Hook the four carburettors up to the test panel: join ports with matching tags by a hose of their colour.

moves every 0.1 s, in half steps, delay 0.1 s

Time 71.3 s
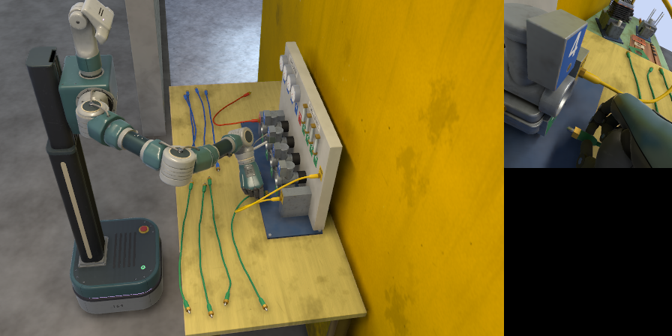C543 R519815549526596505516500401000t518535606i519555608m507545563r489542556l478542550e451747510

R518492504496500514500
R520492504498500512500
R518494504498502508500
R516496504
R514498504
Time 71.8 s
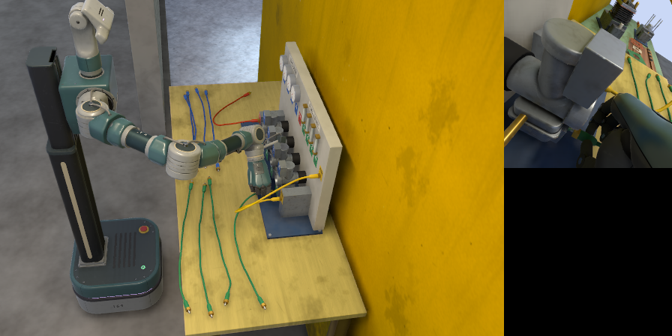C543 R524814550516599502516499401000t518535606i519555608m507545563r489542556l478542550e455746516

R512498506
R512500508500502498500
R510500506
hold
hold
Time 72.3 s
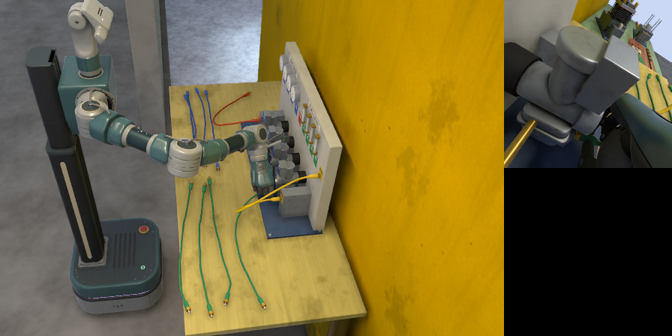C543 R526814550517599502515499401000t516535606i519556608m507545563r489542556l478542550e456746519

hold
hold
R502498504
R504498504
R500498504
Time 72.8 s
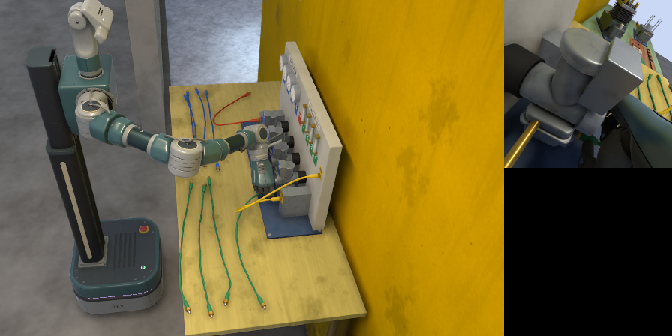C543 R527814551517599502515499401000t516535606i519556608m507545563r489542556l478542550e456746519

R496498502500498500500
hold
R496498502500498500500
hold
hold
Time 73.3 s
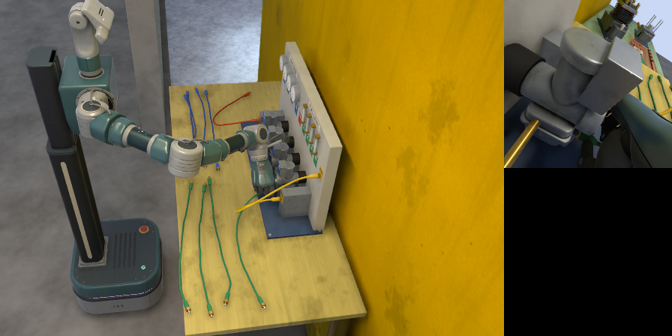C543 R527814551517599502516499401000t517535606i519556608m507545563r489542556l478542550e456746519

hold
Rt503517490i504483489
Rt501506497i501494497
Rt500499500i500501500
Rt500499500
Rt500498500i500501500
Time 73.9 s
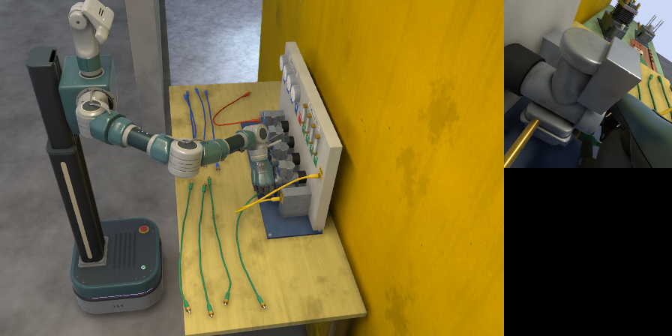C543 R526814551517599502516499401002t517534606i518557609m507545563r489542556l478542550e456746519

Rt500497500i500501499
Rt500495500i499505499m500500502r500499502l500499501
Ri499506499m500499506r501497503l501497503
Rt500499500i499504499m500500506r500499505l500499504
Rt500502500i500501500m500500506r500499504l501499503
Rm500500505l501499505
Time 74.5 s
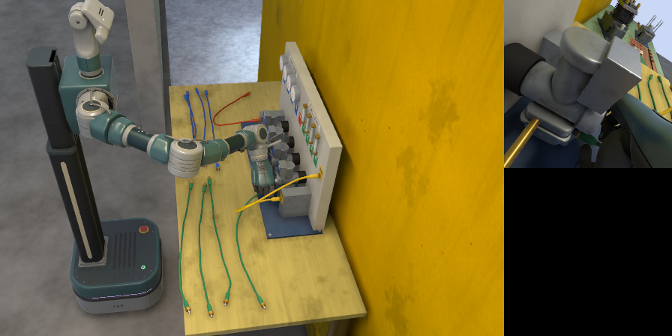C543 R526814551517599502516499401010t517529606i518564608m507544568r490540559l478540553e456746519

Rm500499504r500500502l501499504
Rr500500502l500500504
Rr500500502l500500502
Rr500500502
Rm500500501r500500502
Rr500500502
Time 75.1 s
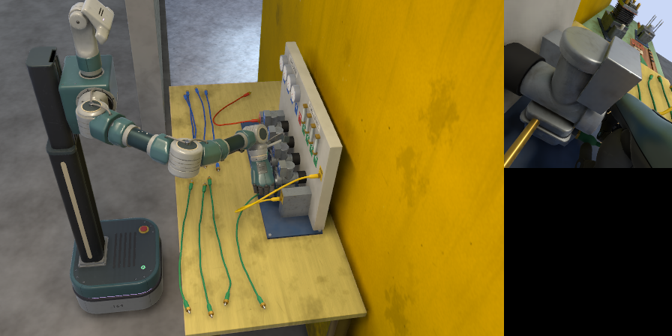C543 R526814551517599502516499401007t517531606i518564608m507543574r490540565l478539559e456746519

hold
R496492500
R494486500
R486478500
R476470498
R464460497500496500500
